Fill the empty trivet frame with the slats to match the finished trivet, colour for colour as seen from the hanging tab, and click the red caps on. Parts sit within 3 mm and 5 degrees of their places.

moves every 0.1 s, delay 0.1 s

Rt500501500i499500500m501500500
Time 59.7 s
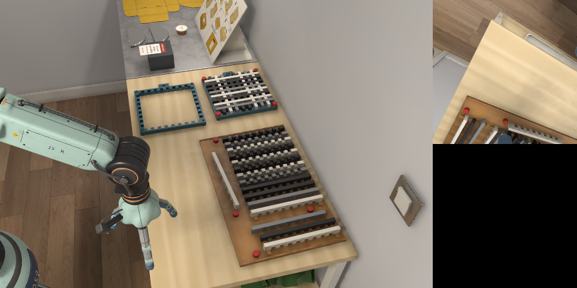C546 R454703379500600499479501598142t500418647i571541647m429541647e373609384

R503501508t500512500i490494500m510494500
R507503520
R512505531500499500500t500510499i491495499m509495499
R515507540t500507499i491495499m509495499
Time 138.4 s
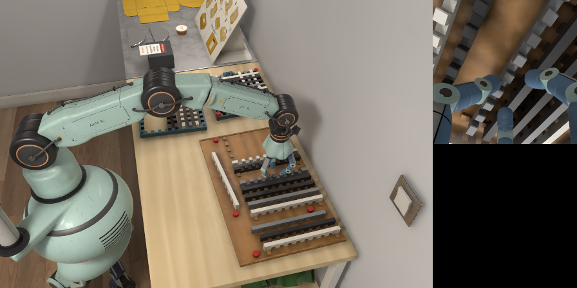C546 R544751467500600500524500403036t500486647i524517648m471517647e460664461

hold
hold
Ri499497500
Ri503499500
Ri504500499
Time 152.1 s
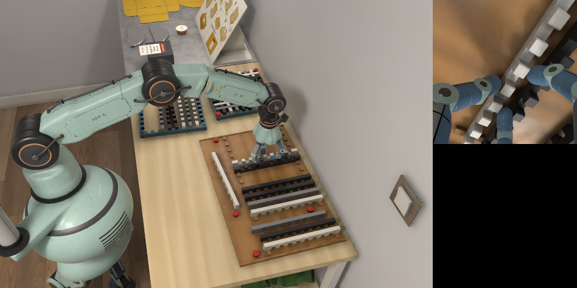C546 R538757489500600499524499403038t500487646i529517646m471517646e458666473

Rt500505500i495498500m505497500
hold
hold
Rt500504500i498498501m503498501
Rt500506499i498497500m503497500
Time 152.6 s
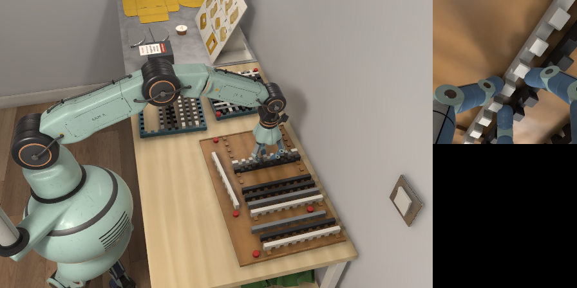C546 R538757489500600499524499403031t500490647i525516646m474515646e458666473

Rt500508498i497496500m504496500
Rt500509497i497495499m504496499
Rt500509496i496493499m504495499
Rt500509494m504494498
hold
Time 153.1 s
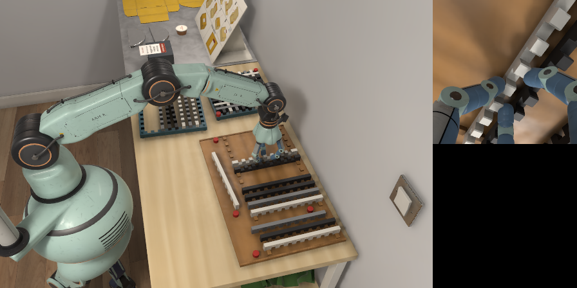C546 R538757489500600499524499403028t500492648i525515647m476515647e458665473

hold
hold
R500490500
R498480501500499500500
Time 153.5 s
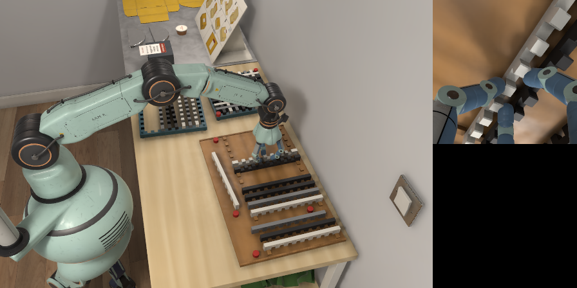C546 R538757489500600499524499403028t500492647i524515648m476515647e458665473

R490474506500496500500
R479475513500491500500
R467481520500486500500
R458489525500483500500
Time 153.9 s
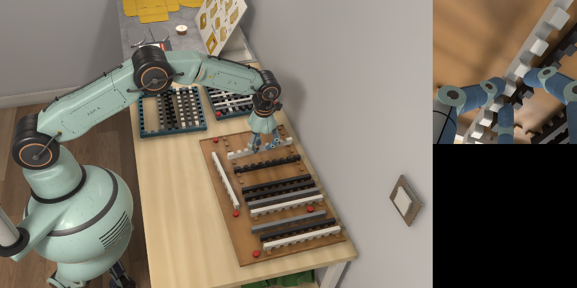C546 R532746493501600499533499406028t500492647i524515648m476515647e453656474

R454495527500482500500
R454498526500482501500
R454499527500481501500
R454499527500481501500
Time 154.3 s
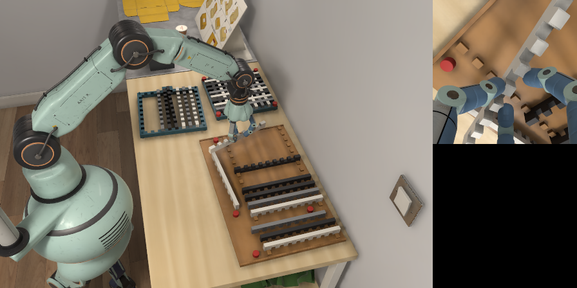C546 R513745505501600500557499418028t500492647i524515648m476515647e441641481

R454499527500482501500
R454500528500482501500
R455500527500482501500
R454500527500481500500
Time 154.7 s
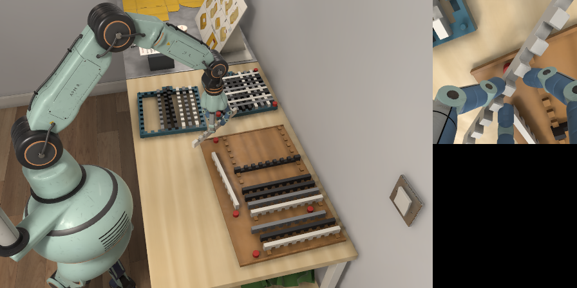C546 R493744517501600500578499437028t500492647i524515648m476515647e429632487

R455499526500481500500
R455499526500482501500
R455500527501482501500
R454501528501481501500
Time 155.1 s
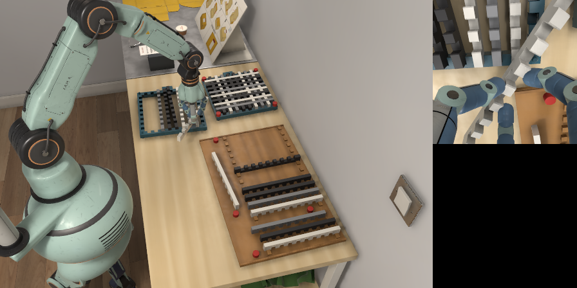C546 R473744529501600499592499462028t500492647i524515648m476515647e417627493

R455500527500482501500
R455500526500482501500
R454502527500481500500
R457503526500482500500
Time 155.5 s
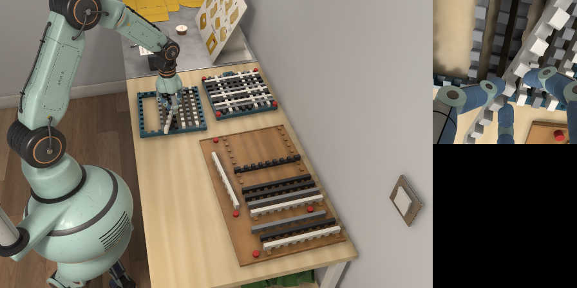C546 R453745542501600500599499489028t500492647i524515648m476515647e406624498

R459507524500484501500
R465510521501486501500
R478516514501491501500
R492519505500496501500
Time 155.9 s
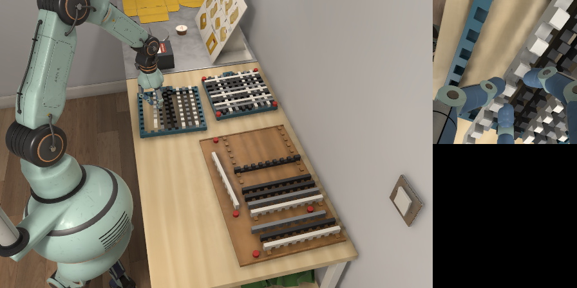C546 R437748552501600500599499512028t500492647i524515648m476515647e397624503

R499513501500499500500
hold
hold
hold
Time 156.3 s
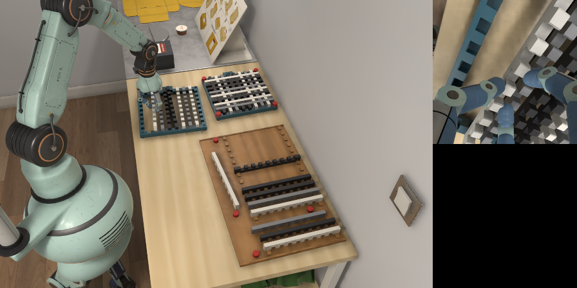C546 R436753553501600500599499514028t500492647i524515648m476515647e398627506

R500501499501500498500
R499501499501499497500
R499502499
R500502500500500499500
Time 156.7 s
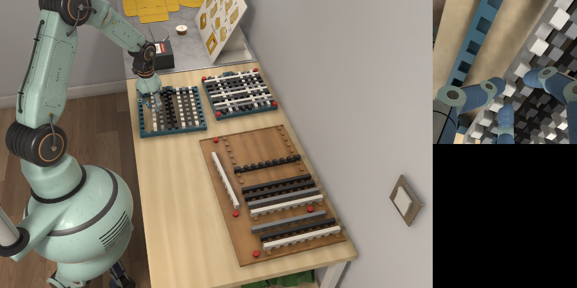C546 R436753552503600501599497515028t500492647i524515648m476515647e397626506

R500504500500500499500
R500504500
R500504500
R500504500
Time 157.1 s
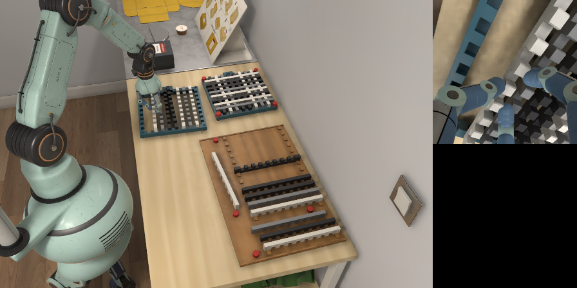C546 R436755552504600501599496515028t500492647i524515648m476515647e397627507

hold
hold
hold
Rt500491500i506503500m494503500
Rt500487499i509505500m491505500
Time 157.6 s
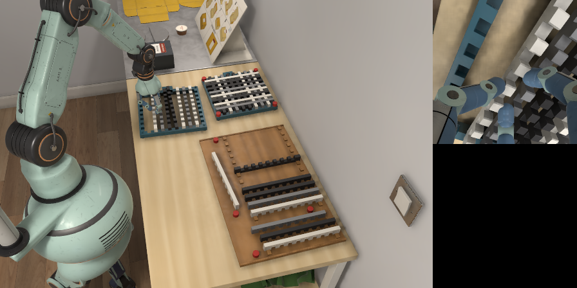C546 R436756552504600501599496515028t500491647i524515648m476515647e397627507

Rt500489497i511507500m489506500
Rt500495500i503502500m497502500
Rt500503501i498500500m503499500
Rt500506502i492498500m507497500
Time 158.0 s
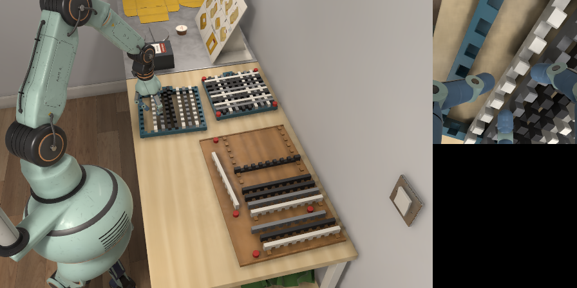C546 R436755552504600501599496515048t500480645i532519648m468519647e397627507

Ri489497500m505498500
Ri489497500
Ri498499500
Ri504500500
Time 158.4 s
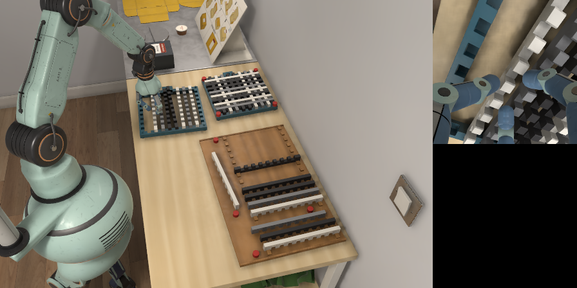C546 R436756552504600501599496515033t500486647i522516648m473517647e397627507

Ri506501500
hold
R500498500i502501500
R501489499
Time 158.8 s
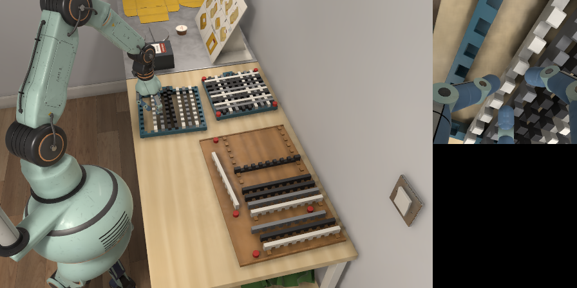C546 R436755552504600501599496515036t500486647i527516648m473517647e397627507

R505480497500502500500m499500500
R517479489500507501500i501500500
R530484481500512501500i502500499m498500500
R539490475500515501500
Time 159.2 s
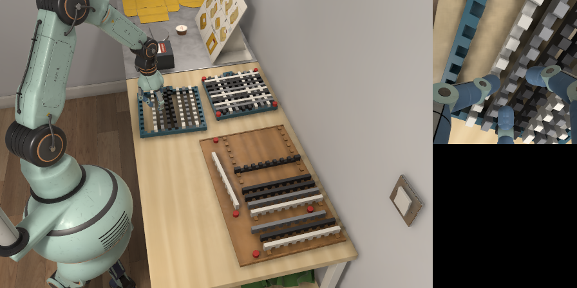C546 R441748549504600501600496508037t500486647i528517648m473517647e397624503

R544493472500517500500
R544496472500518500500t500501500
R544498471500518500500
R544500471500518500500
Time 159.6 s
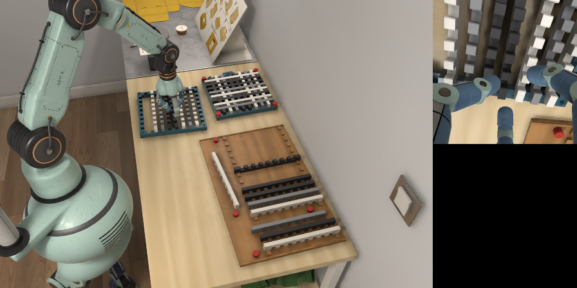C546 R462745535503600501598498479038t500486647i529517647m471517647e409624496

R544500472500518500500
R544500472500518500500
R544500472500518500500
R545500471500518500500
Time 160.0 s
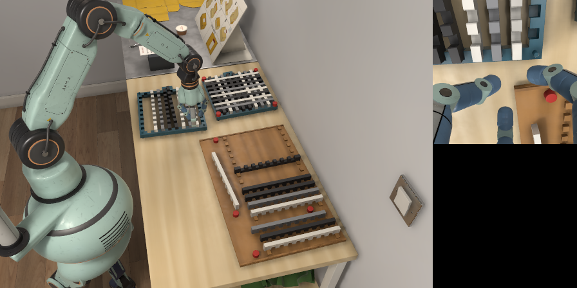C546 R478745523502600501590499456038t500487647i529517647m471517647e417626491

R545500471500518500500
R544500472500517500500
R545500471500518500500
R544500471499518500500
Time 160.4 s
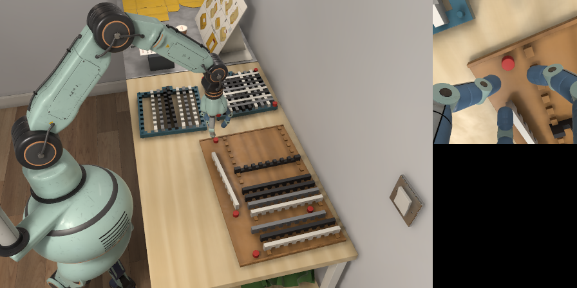C546 R498745510501600501575500433038t500487647i529517647m471517647e429631485

R544500472499517500500
R545501472500518499500
R544501472500518499500
R545502471500518500500
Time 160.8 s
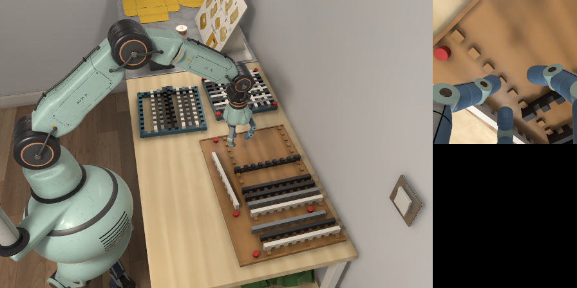C546 R517745497501600500554499416038t500487647i529517647m471517647e441640479

R544503472500517500500
R541505474499516500500
R535507477499514500500
R524512484500510499500
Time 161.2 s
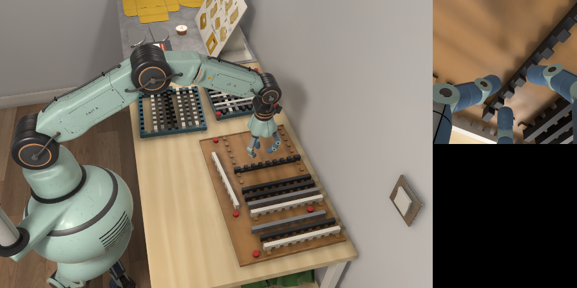C546 R535747485500600499531499405038t500487647i529517647m471517647e453654471

R513515491500505499500
R506510497500502499500
hold
hold
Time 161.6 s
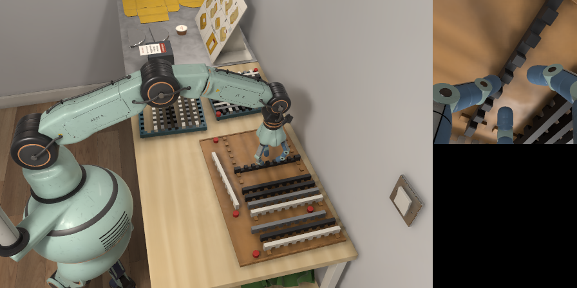C546 R540751482500600499524499403038t500487647i529517647m471517647e458663469

hold
R500505500
R500511500
R499512500
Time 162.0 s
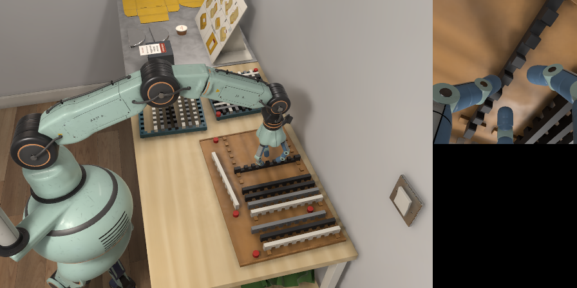C546 R540753481501600499524499403038t500487647i529517647m471517647e458663469

R500510500
R500508500
R500505500
hold
